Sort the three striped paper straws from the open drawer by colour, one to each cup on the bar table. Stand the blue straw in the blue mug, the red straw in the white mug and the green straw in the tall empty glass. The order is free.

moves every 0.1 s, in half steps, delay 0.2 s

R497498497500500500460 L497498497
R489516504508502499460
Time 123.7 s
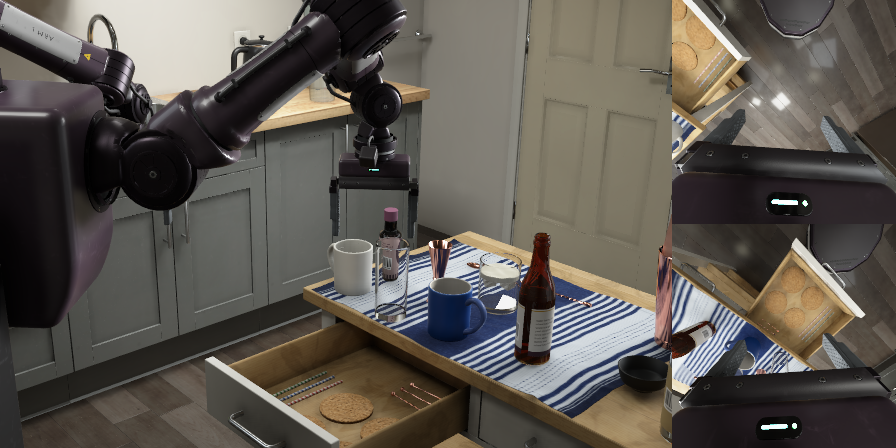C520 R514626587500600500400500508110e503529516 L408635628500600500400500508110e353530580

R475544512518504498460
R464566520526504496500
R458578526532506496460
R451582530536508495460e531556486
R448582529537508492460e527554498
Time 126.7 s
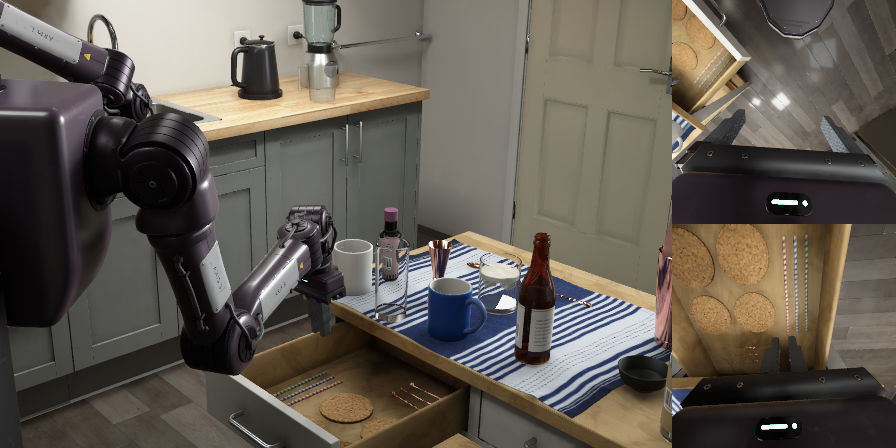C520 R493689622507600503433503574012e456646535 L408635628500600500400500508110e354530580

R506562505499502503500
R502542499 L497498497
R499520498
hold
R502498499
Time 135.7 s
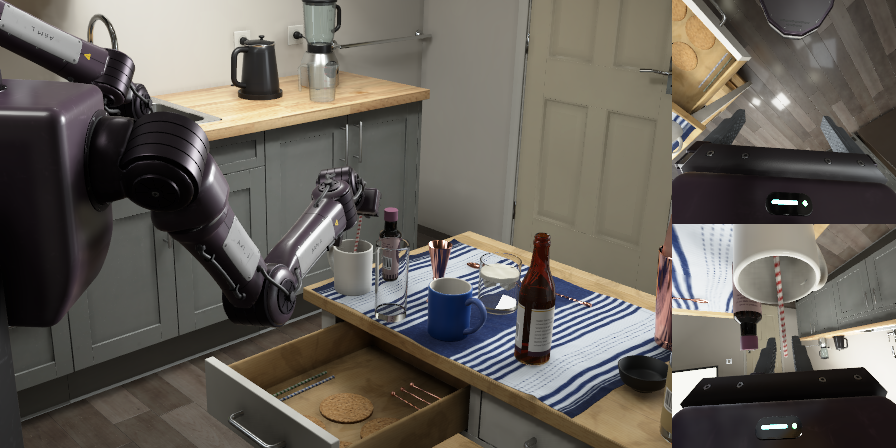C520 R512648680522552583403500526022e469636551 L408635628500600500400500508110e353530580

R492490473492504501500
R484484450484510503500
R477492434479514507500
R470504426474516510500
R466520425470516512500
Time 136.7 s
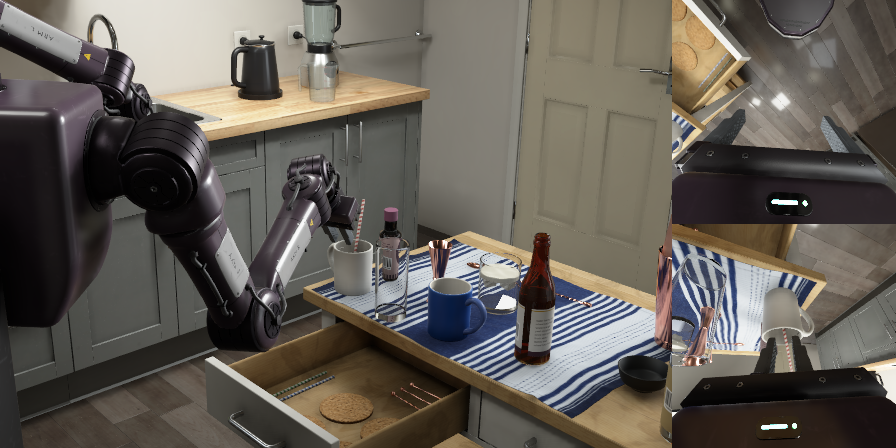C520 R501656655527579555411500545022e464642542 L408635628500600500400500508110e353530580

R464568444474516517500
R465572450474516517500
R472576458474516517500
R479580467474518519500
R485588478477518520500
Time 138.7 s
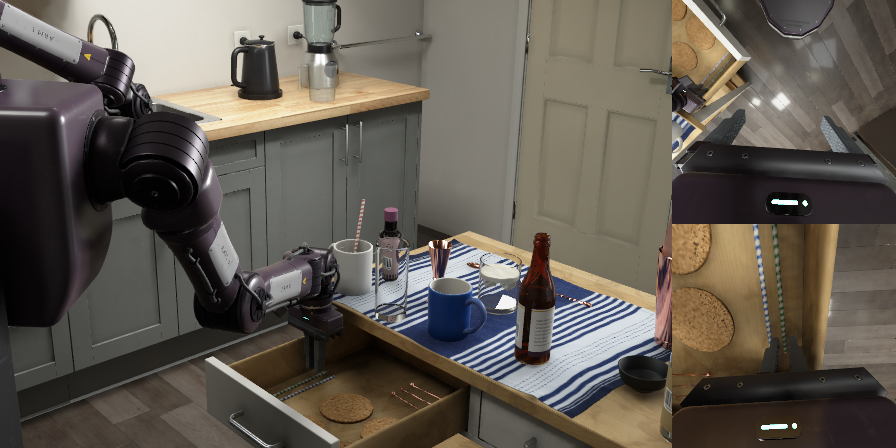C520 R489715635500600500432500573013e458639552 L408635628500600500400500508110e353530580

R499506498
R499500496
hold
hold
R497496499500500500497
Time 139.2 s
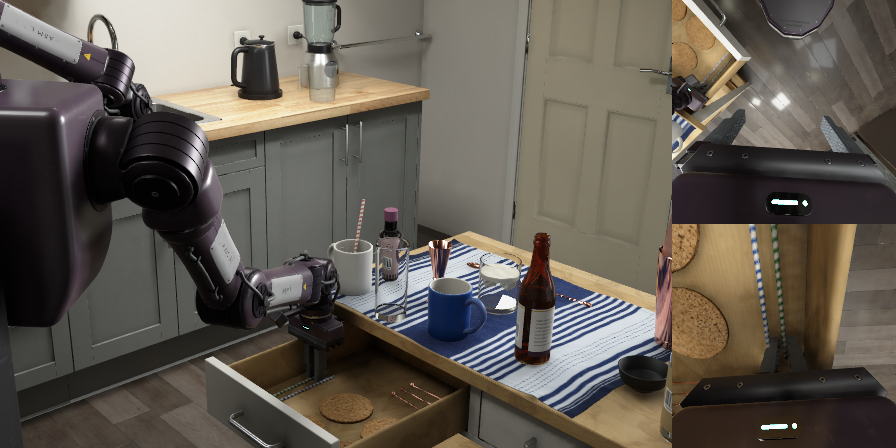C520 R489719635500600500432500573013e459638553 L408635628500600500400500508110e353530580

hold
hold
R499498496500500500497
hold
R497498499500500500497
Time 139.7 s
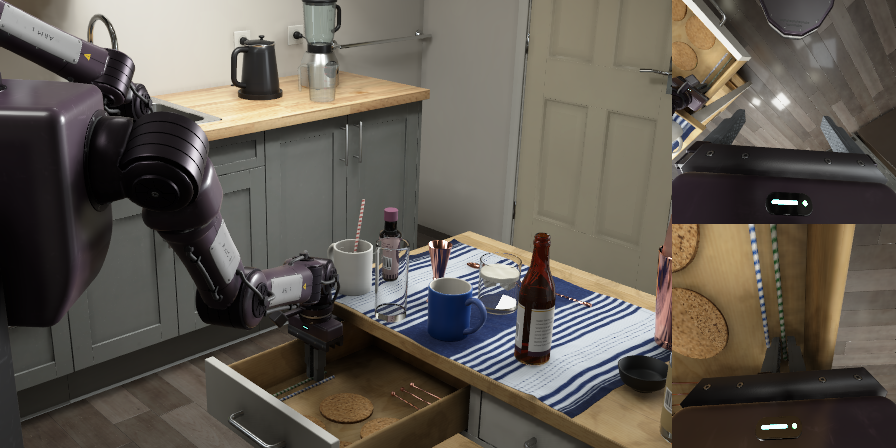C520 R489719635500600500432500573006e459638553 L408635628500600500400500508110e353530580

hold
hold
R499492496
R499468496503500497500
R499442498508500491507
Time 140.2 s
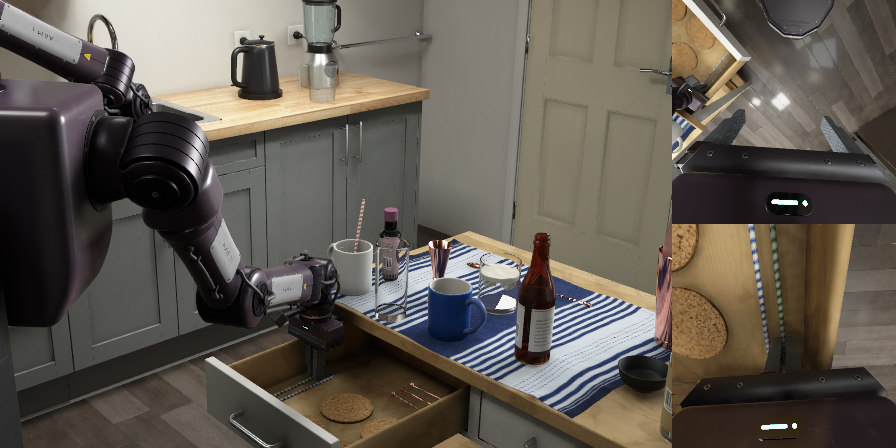C520 R489719636500600500432500573004e459637554 L408635628500600500400500508110e353530580

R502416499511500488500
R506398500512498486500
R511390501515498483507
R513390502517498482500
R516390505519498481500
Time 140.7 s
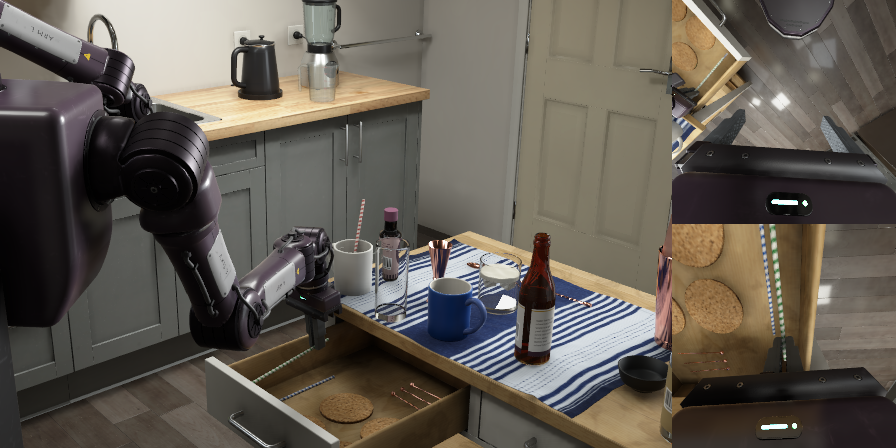C520 R491699636510599509431500572005e458642545 L408635628500600500400500508110e353530580

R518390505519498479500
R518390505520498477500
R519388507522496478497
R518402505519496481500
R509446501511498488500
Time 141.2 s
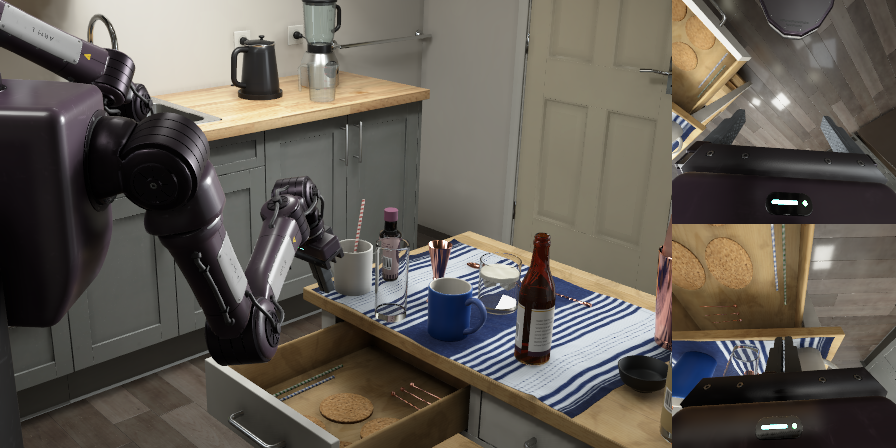C520 R496669637528592528430500571002e464644536 L408635628500600500400500508110e354530580

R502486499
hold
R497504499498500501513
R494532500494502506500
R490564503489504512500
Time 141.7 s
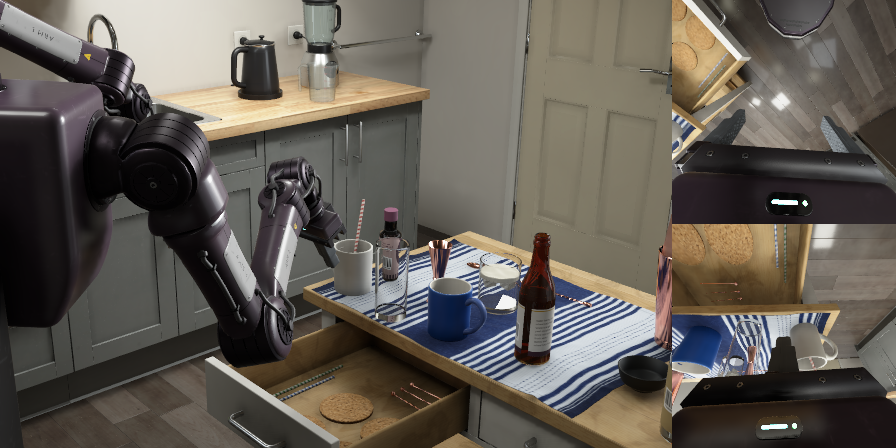C520 R498659638534588534429500570000e469643534 L408635628500600500400500508110e354530580

R490588503486506515500
R490602503486506515500
R492606502486506515500
R492604501490504514500
R494598500493502511500
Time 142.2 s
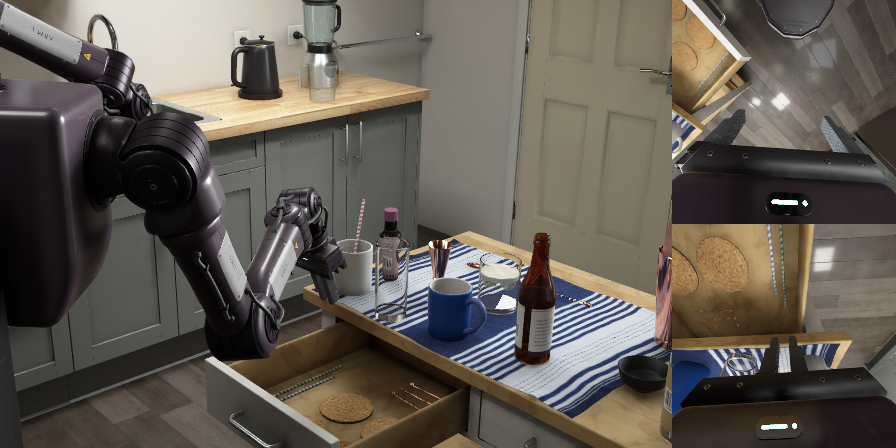C520 R496678639526594524432500573013e464643538 L408635628500600500400500508110e353530580

R495588497494502506500
R495568497495502504500
R495546497499502503500
R497522497
hold
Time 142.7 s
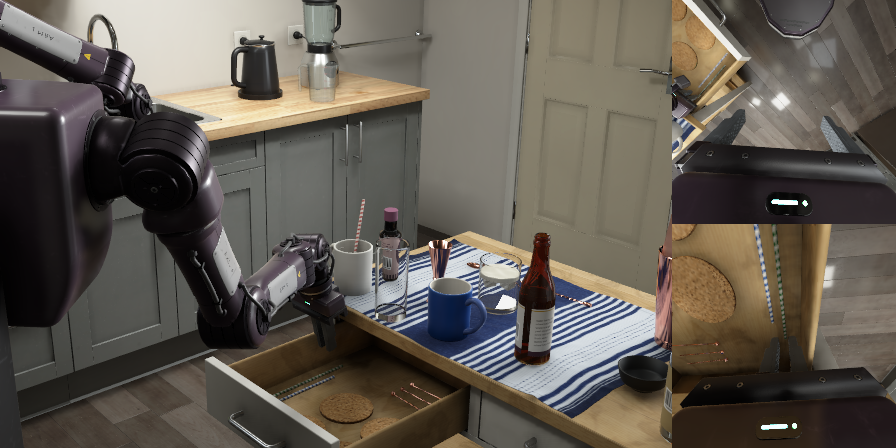C520 R495705640517597515434501575013e460642544 L408635628500600500400500508110e353530580

hold
hold
R499498498
hold
hold
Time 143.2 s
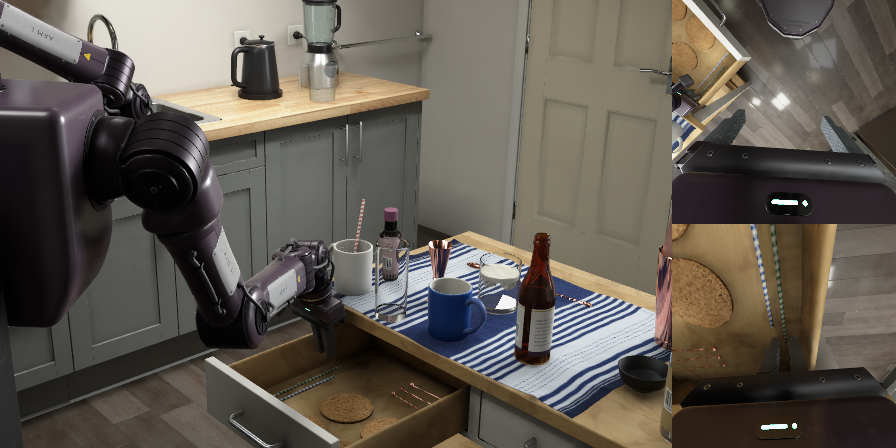C520 R495707640517597515434500575013e460642544 L408635628500600500400500508110e353530580

hold
R497514499500498500500
R497532499
R497538499
R497536499
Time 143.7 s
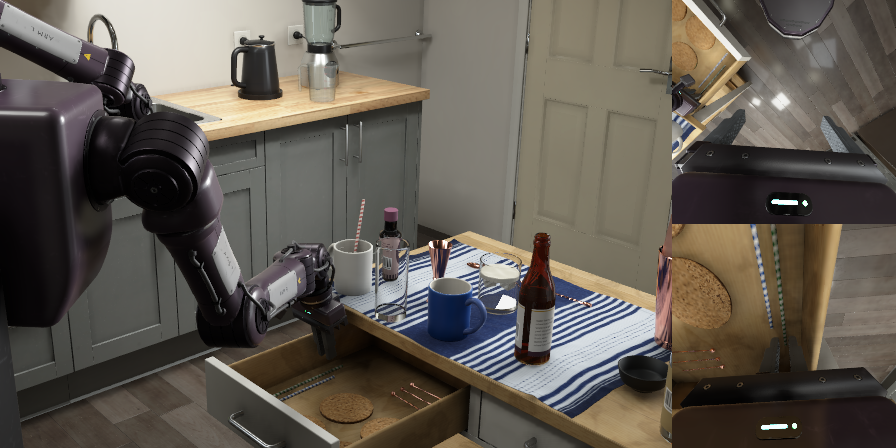C520 R495710640517597515433500575013e460642545 L408635628500600500400500508110e353530580

R497528497
R497518497
hold
R497500499
hold
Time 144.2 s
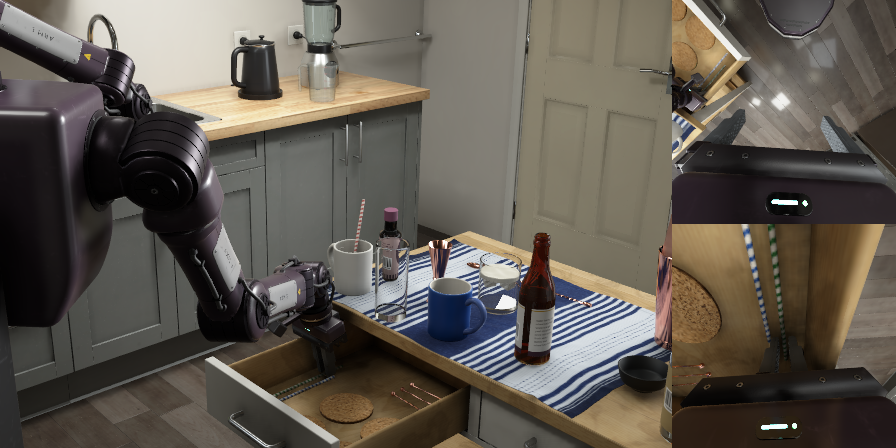C520 R495718640517597515433500575013e460641547 L408635628500600500400500508110e353530580

hold
R499496496500500500497
hold
hold
R497498499
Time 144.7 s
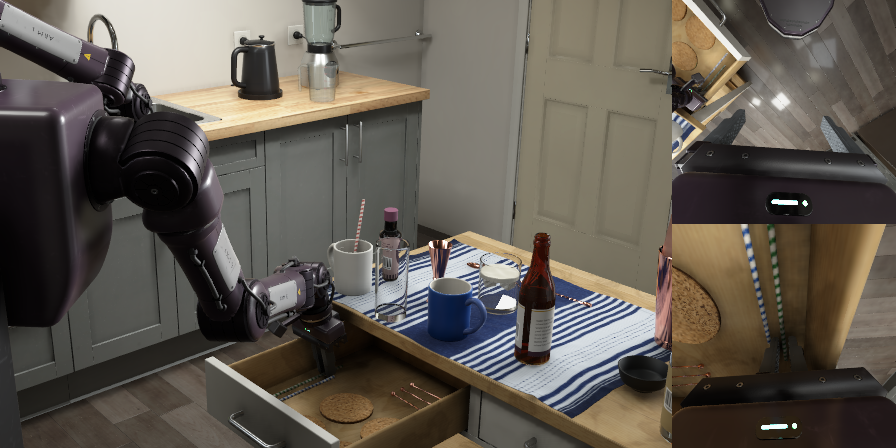C520 R495718640517597515433500575013e460641547 L408635628500600500400500508110e353530580

R497498499500500500497
hold
R497498499500500500497
hold
R497494497
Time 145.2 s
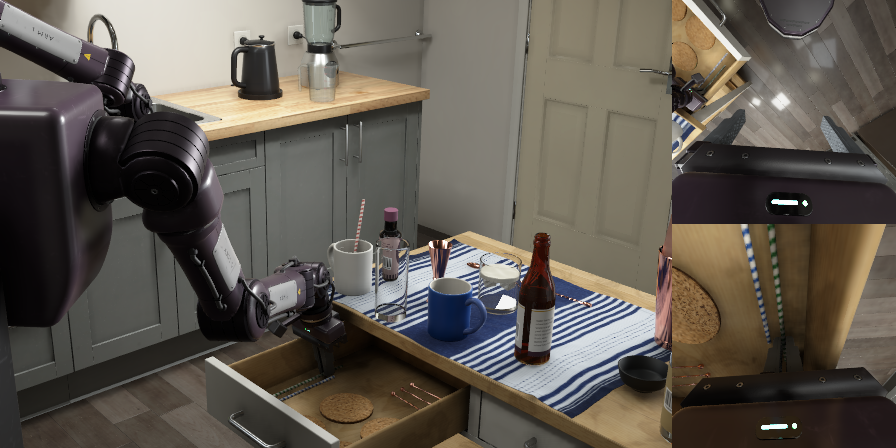C520 R495718640517597515433500575005e460641547 L408635628500600500400500508110e353530580

R491472490503500497507
R484446482506500494500
R483420478509498489500
R485404480512498486500
R492394482515498483500
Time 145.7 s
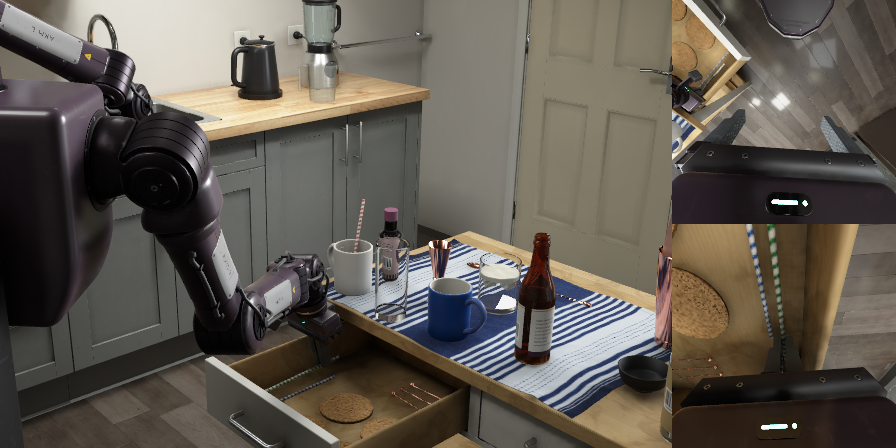C520 R493711638520596518433500574005e459643542 L408635628500600500400500508110e353530580

R498392486517498480500
R504390492519498479500
R509390495520498477500
R513390496522496476500
R516388499522496476500
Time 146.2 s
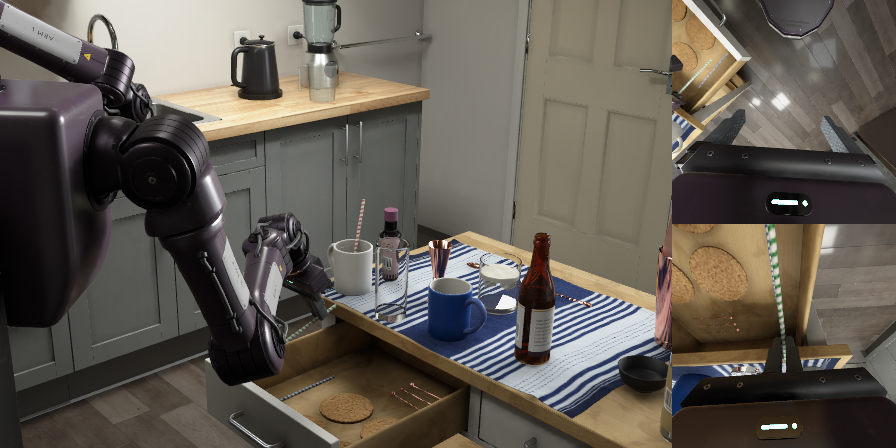C520 R492685635534589532432500573005e467645527 L408635628500600500400500508110e354530580

R519388500524496476500
R522390504526496475500
R525390505526496475500
R529388506526496475500
R534390508526494475500
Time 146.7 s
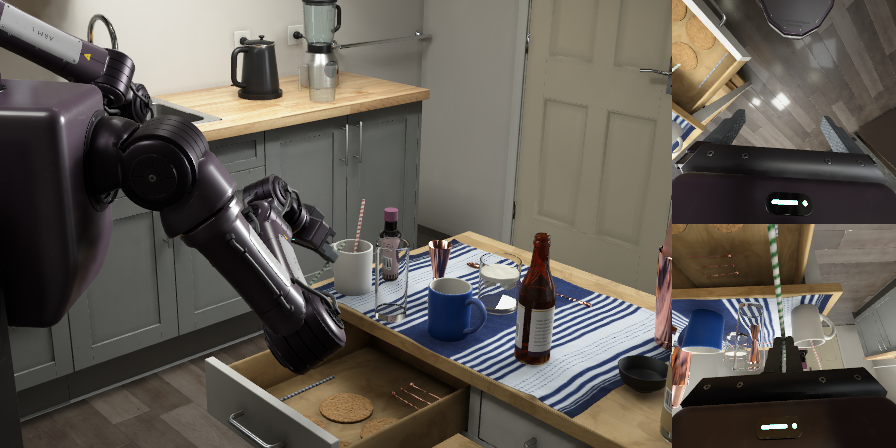C520 R498652635552567553429500570005e487636521 L408635628500600500400500508110e354530580

R538394509526494475500e559438494
R545396511528496474500e554436491
R552400513528496474500
R561408514526496477500
R568414516526496477500
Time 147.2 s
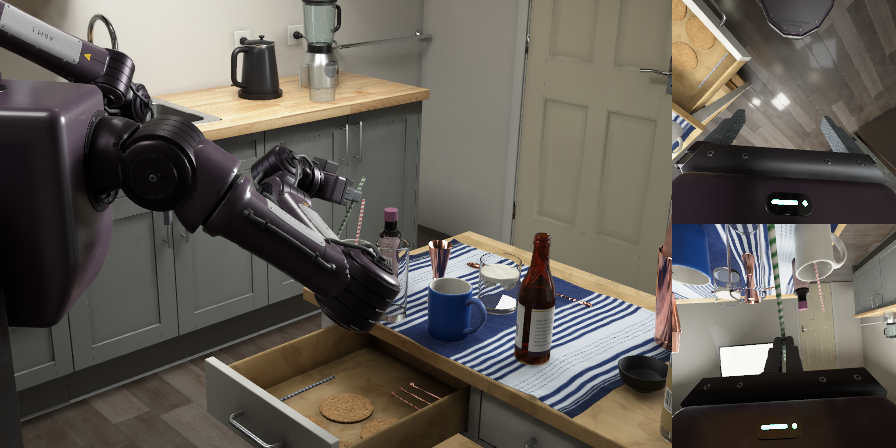C520 R509623638562538569426500567005e505619518 L408635628500600500400500508110e353530580

R573430519523496480500
R573444519520498483500e507488496
R562464516515498487500e506488500
R547478510510498491500e505492503
R524490503505500496500
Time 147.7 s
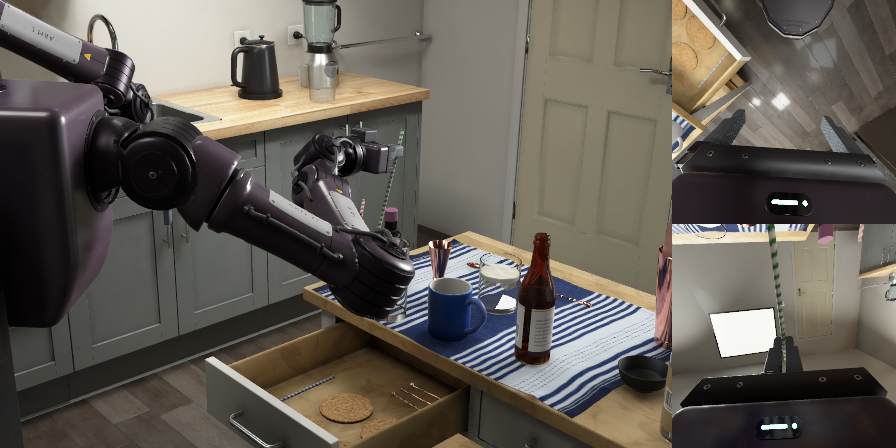C520 R527605643564514576424500565005e509613515 L408635628500600500400500508110e353530580

hold
hold
hold
hold
hold
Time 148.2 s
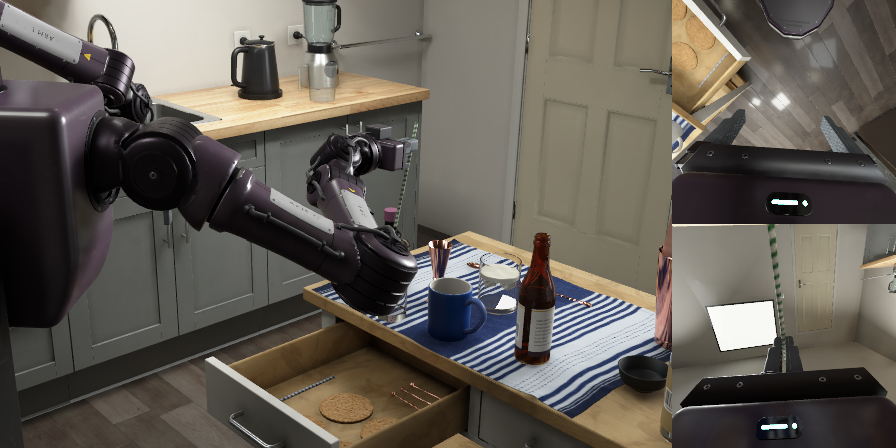C520 R533602645564507576423500564005e510611514 L408635628500600500400500508110e353530580

R497516497
R494536494
R493554492
R493564492502500499500
R491572490
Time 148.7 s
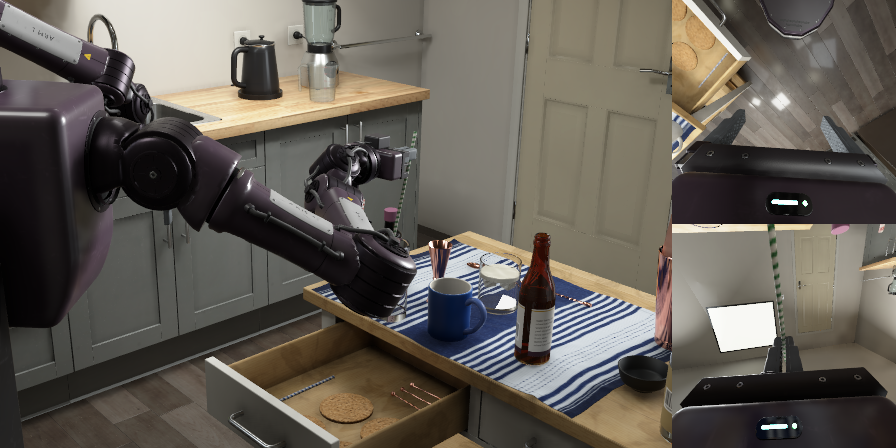C520 R533607644564508576423500564005e509612514 L408635628500600500400500508110e353530580

R491574490
R493572490
R493566490e485520505
R491558492
R492550494
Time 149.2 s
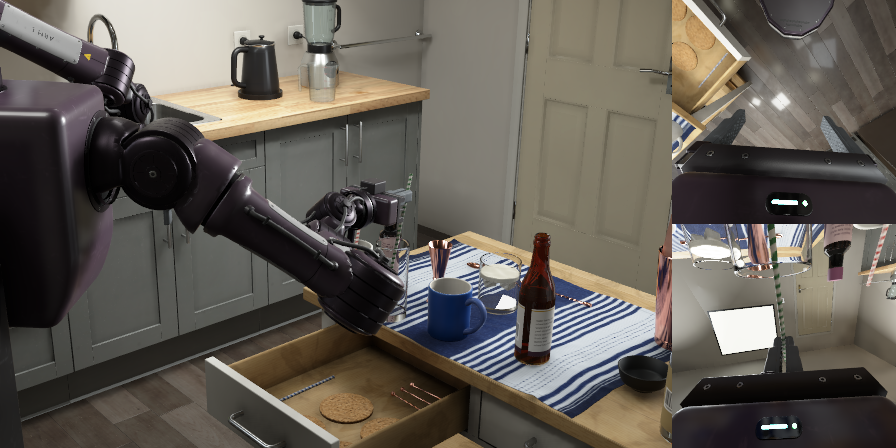C520 R532628642564507577423500564005e505618513 L408635628500600500400500508110e353530580

R494542494
R496532493
R494524495499498498500
R496518495
R497506497500500500500
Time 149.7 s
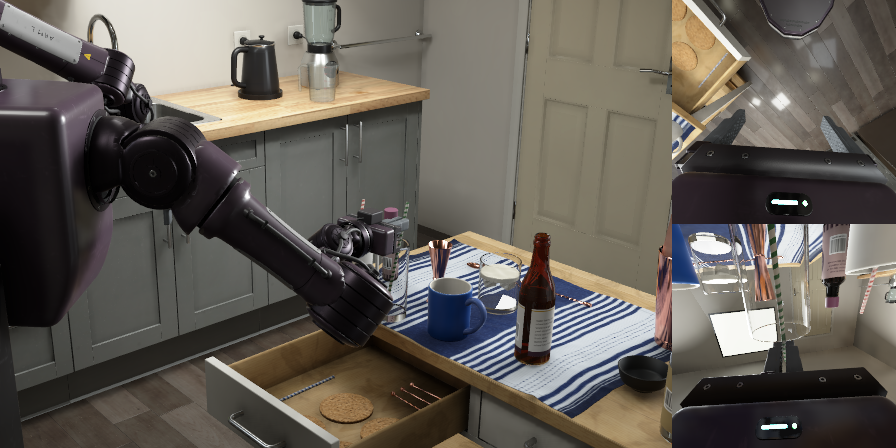C520 R530640641564507577423500564005e502622514 L408635628500600500400500508110e353530580

hold
hold
hold
R499498498500500500517
hold
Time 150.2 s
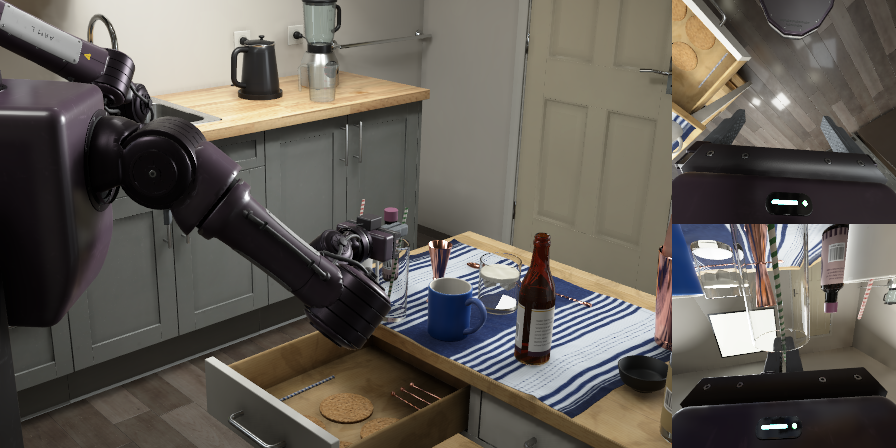C520 R530643641564507577423500564005e501623514 L408635628500600500400500508110e353530580

hold
hold
hold
R497496497
hold
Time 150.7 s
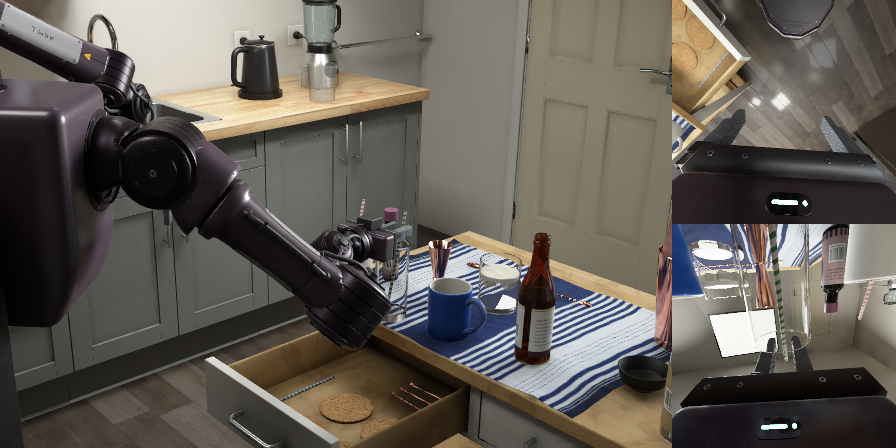C520 R530643641564507577423500564022e501623514 L408635628500600500400500508110e353530580

hold
hold
R484498484494502506500
R469500468485502513500
R454502462478502517500
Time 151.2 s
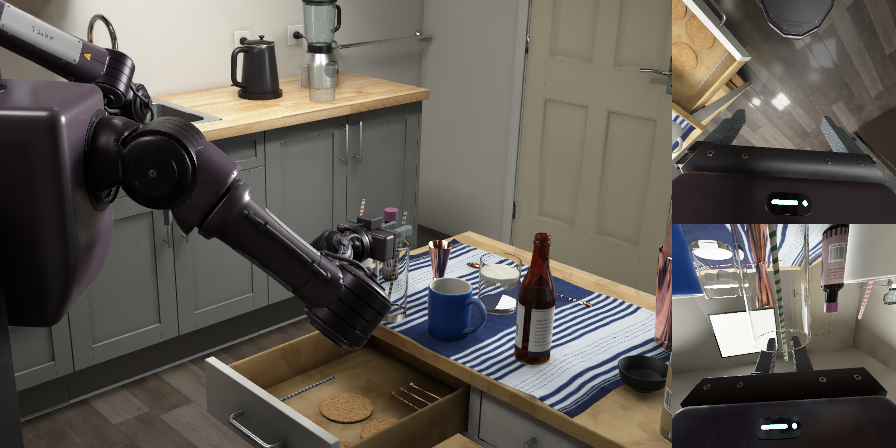C520 R530643641564508577423500564022e501623514 L408635628500600500400500508110e353530580

R446504462475502520500e510486484
R443504472474504523500e501498491
R443506478474504523491
R441506485474504523500
R440508490474504523500
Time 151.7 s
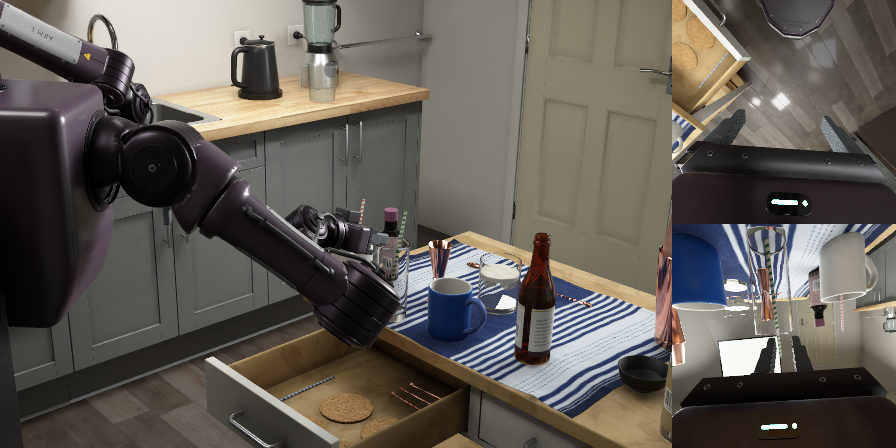C520 R517644632562536570425500566022e504620508 L408635628500600500400500508110e353530580

R441506493474504523500
R440506496474504525500
R441510500474504525500
R444516501474502525500
R450526501474502525500
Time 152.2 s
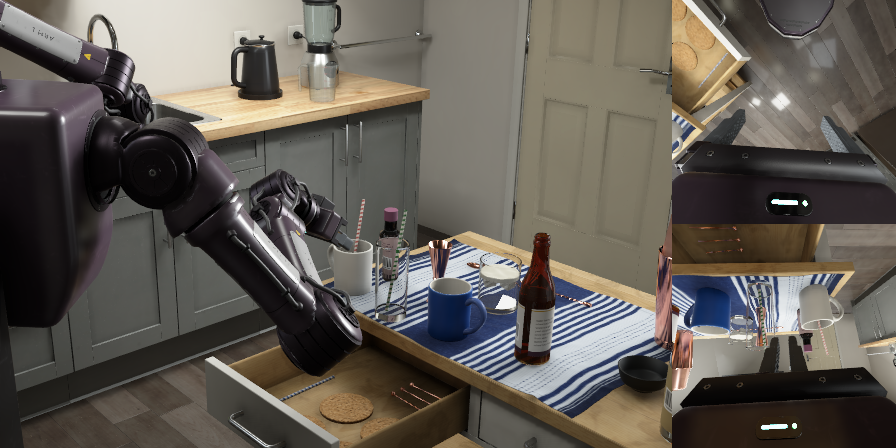C520 R501647630553565555428500569013e492632513 L408635628500600500400500508110e353530580

R456536499474504525500
R462550499474504525500
R470562499476504524500
R484580497478504524500
R497594497479502521500
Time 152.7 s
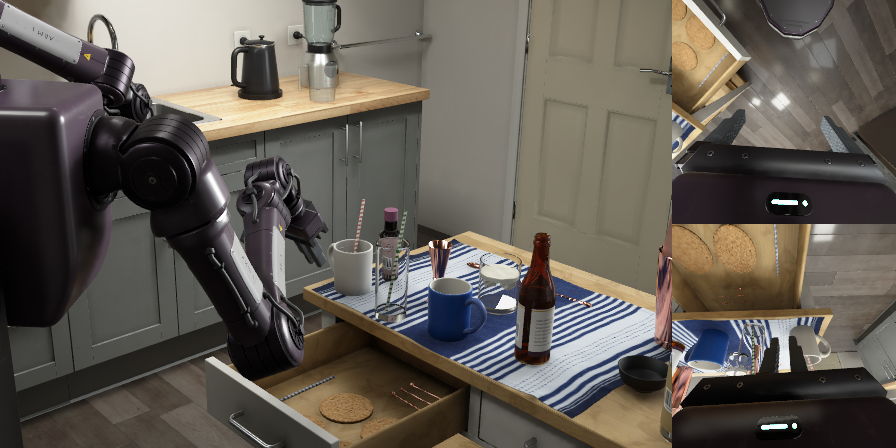C520 R490657631536586535429500571013e473643527 L408635628500600500400500508110e354530580

R506600498481502519500
R512600498485502517500
R513600496485504517500
R511598494483504518500
R507590496481502519500
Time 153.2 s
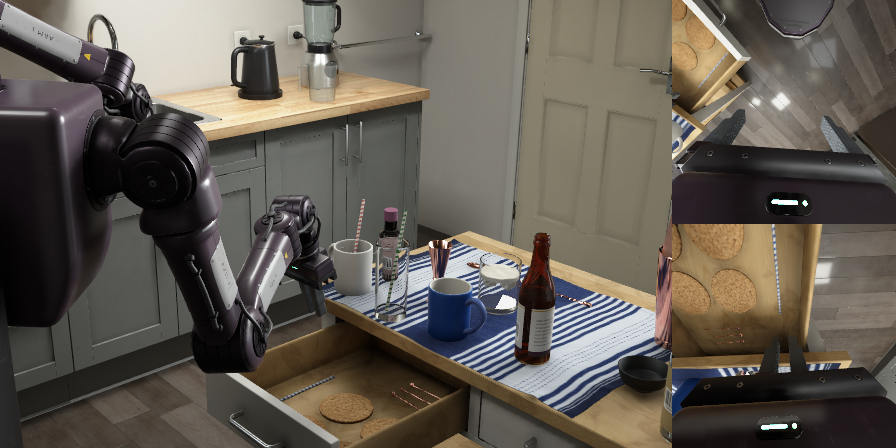C520 R490681631520596519431500572013e460646534 L408635628500600500400500508110e354530580

R503580495483502518500
R498560494486502515500
R496540493491502511500
R497518497495502506500
hold
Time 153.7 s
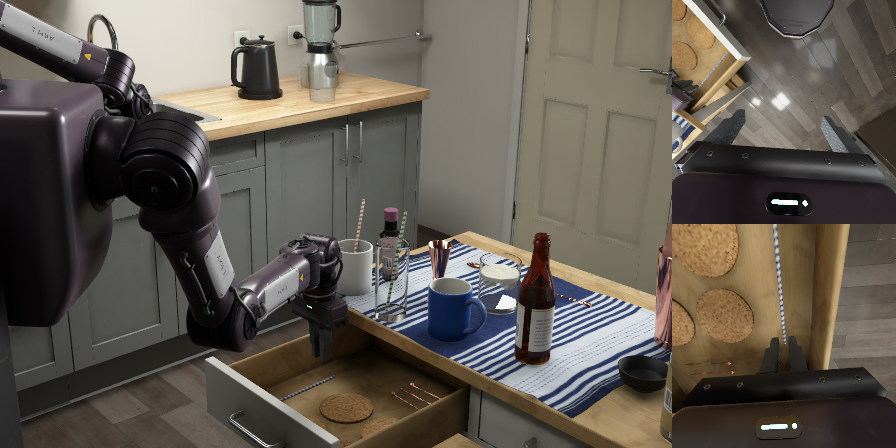C520 R492705631503600502433500574013e457642545 L408635628500600500400500508110e354530580

hold
R499496496
hold
R499500498
R499516498
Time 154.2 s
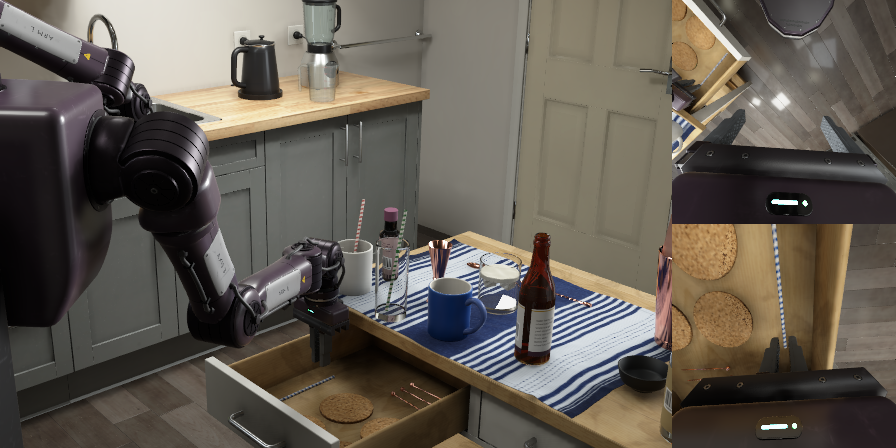C520 R492708630500600500433500575013e457642547 L408635628500600500400500508110e353530580

R499530496501500502500
R497536497
R497536497
R497530497
R497520499
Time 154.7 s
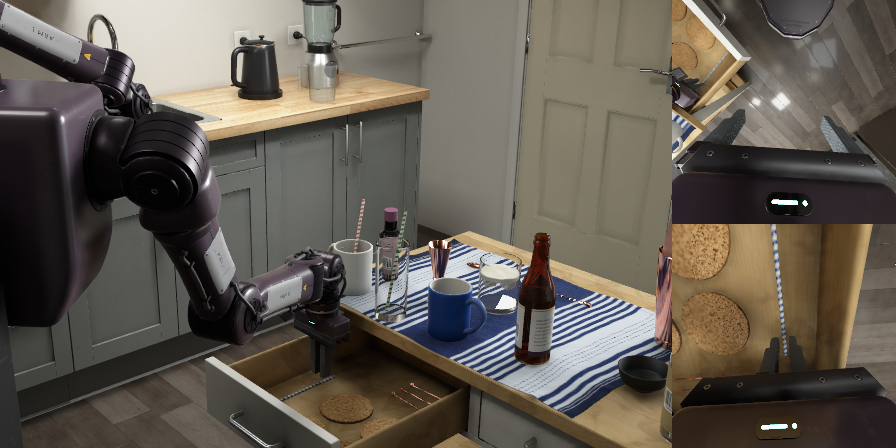C520 R492715630499600500433500575013e457641548 L408635628500600500400500508110e354530580

R497508499
hold
hold
hold
R499496498500500500497
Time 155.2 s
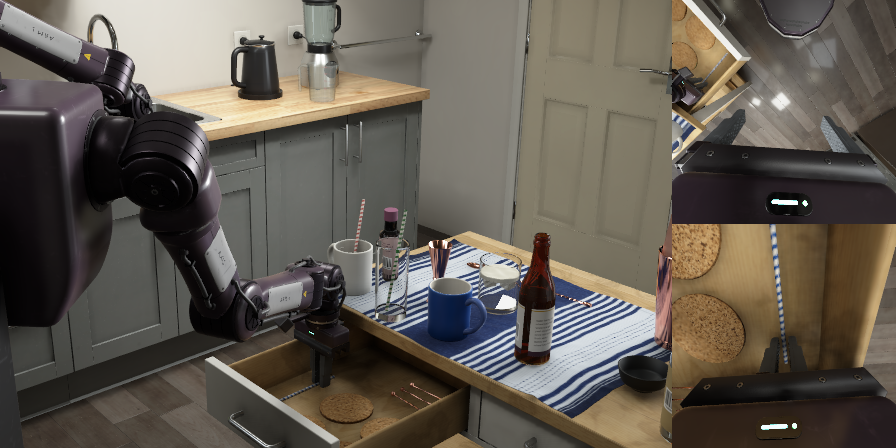C520 R492719630499600500433500575013e457640549 L408635628500600500400500508110e353530580

hold
hold
R497498497
hold
R497498497502500499497
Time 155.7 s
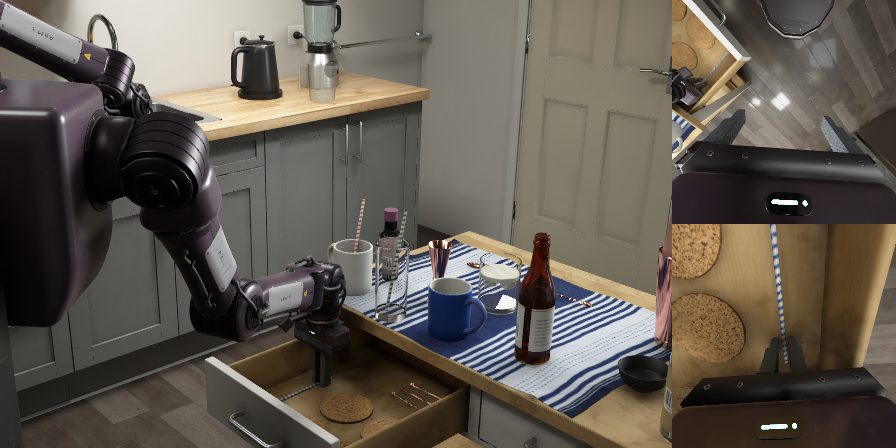C520 R492719630499600500433500575010e457640549 L408635628500600500400500508110e353530580

hold
R497498499500500500497
R499482498501500497500
R499456498505500494500
R501430497508500491507
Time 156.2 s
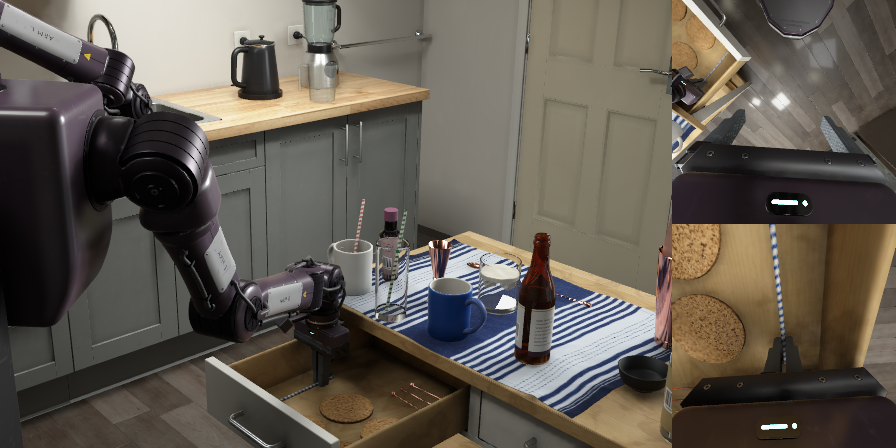C520 R492719630500600501433499575004e457640549 L408635628500600500400500508110e353530580

R506410498510500486500
R510398497514500483500
R512394498515500483500
R517394501517500480500
R520394502518500478500
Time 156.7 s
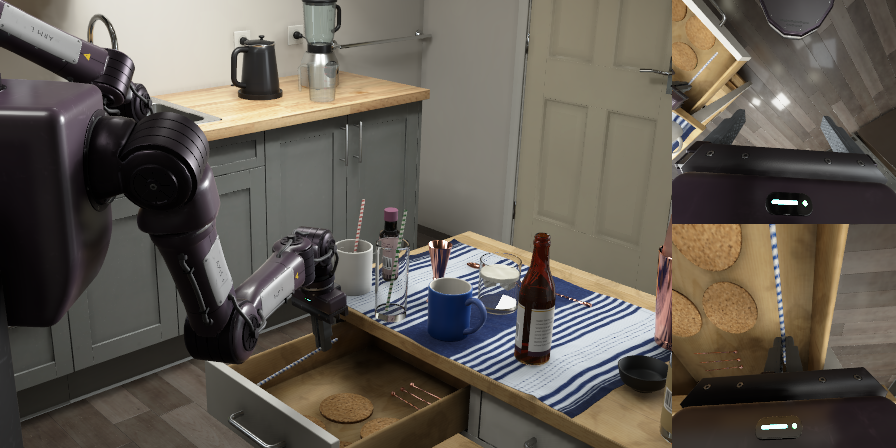C520 R494697630511599511433499575004e456645539 L408635628500600500400500508110e353530580

R521394502520500477500
R523392501522498476500
R523392501524500476500
R523392501523500474500
R528392502523500474500
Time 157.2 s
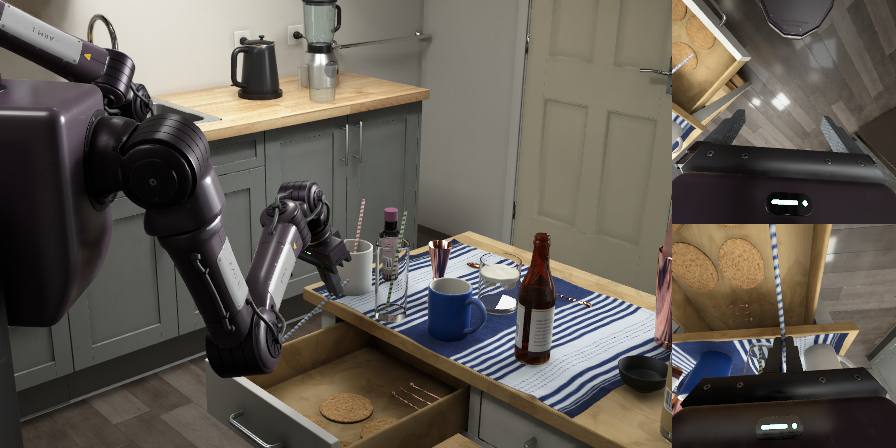C520 R500668631531590529433499574005e465645530 L408635628500600500400500508110e354530580

R534394502525500473500
R542400499523500474500
R551402496523498474500
R563408495523498474500
R573418492523500474500
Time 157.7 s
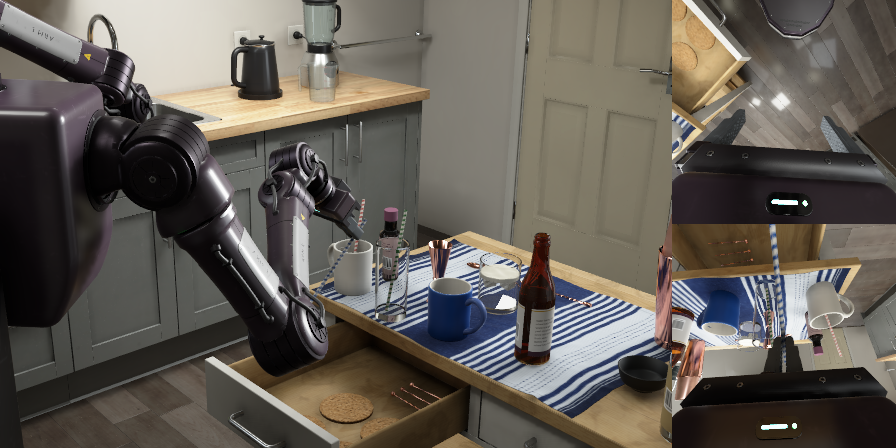C520 R510639631552571547433500574005e481639524 L408635628500600500400500508110e354530580

R583428491522500476500e520488477
R589440489521500479500e505500482
R594454487517500482500e491508490
R596466486515500483500
R596476484512500486500
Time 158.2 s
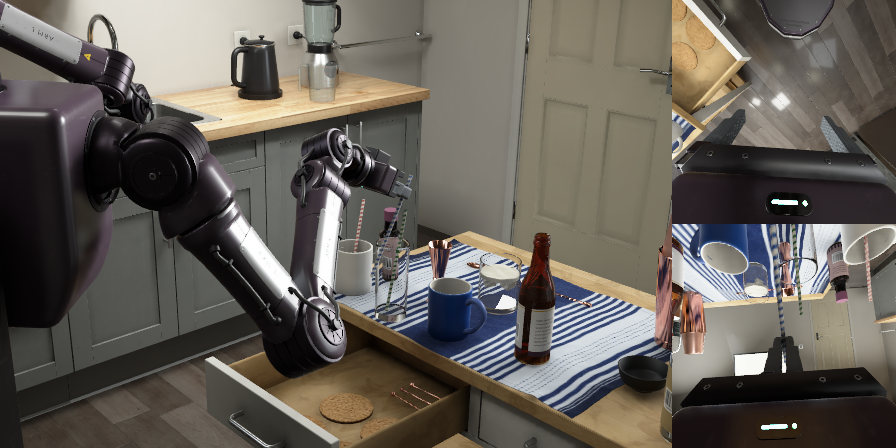C520 R532620629564548560432500573005e487636517 L408635628500600500400500508110e353530580

R592484486511500488500
R580490487510500491500
R559494488506500494500
R537496490503500495500
R513496496501500497500
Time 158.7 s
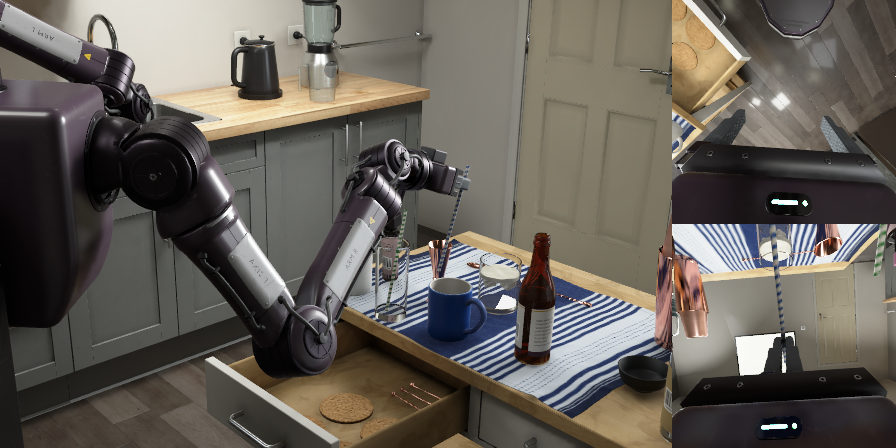C520 R557616626569534564432500573005e484639518 L408635628500600500400500508110e353530580

hold
hold
R497498497
R499508496498500501500
R499528498497500503500
